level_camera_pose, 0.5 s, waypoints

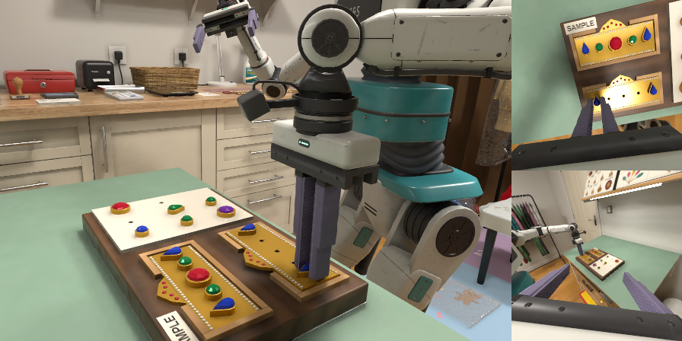R -79 -28 993, 0 39 -92, -95 30 12, 128. L 76 244 418, 1 100 0, -53 0 85, 17. Base. Camera 300, 1 29 96, 100 -3 0
R480493498500539408405530512128 L519561355501600500447500585017 B500500500

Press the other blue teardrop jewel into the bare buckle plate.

L519562355500600500447500585032
